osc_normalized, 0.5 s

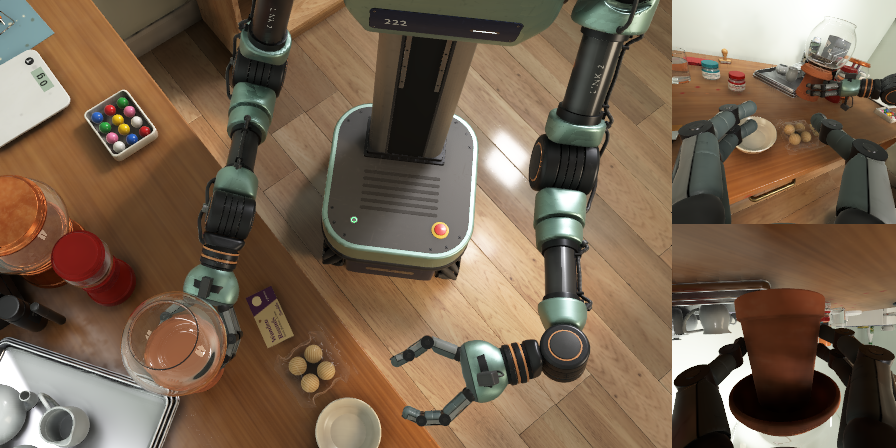R 636 -335 99, 92 -14 -37, 15 99 0, 72, tips 0 -47 146, 12 43 147, -12 41 147. L 651 8 164, 30 -94 -19, -92 -34 20, 60, tips 0 39 146, 12 -38 147, -12 -38 146. Camera 771 -81 1162, -34 -5 -94, -13 99 0

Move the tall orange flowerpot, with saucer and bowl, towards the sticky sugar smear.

[-0.094, -0.227, -0.051, -0.001, 0.000, -0.400, 0.08, 0.000, 0.000, 0.000, 0.000, 0.000, 0.000, 0.000, 0.000, 0.000, 0.000, 0.000, 0.000, 0.000, 0.000, 0.000, 0.05, 0.000, 0.000, 0.000, 0.000, 0.000, 0.000, 0.000, 0.000, 0.000]
